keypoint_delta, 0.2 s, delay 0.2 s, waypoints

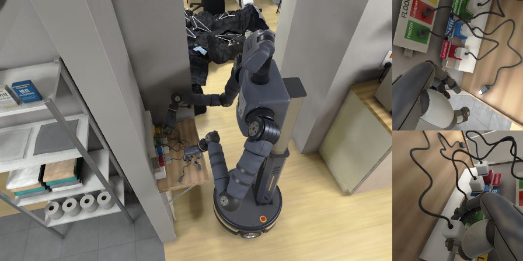R -266 1287 1058, -55 84 0, 13 8 -99, 27, tips 15 26 124, 23 67 125, 6 68 125, -10 43 56, -22 42 51. L -102 1220 769, -15 93 -34, 92 0 -40, 15, tips 15 -26 124, 15 -68 125, 7 -44 74, -10 -40 66, -22 -39 60. Base. Camera 1385, -5 78 63, 100 6 0

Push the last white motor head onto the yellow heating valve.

R496499498505503488502502517t502521494i499489497m499491497r500500500l500500500 L500500500505500499496500502t500500500i501500500m500500500r500499499l500500500 B500500500
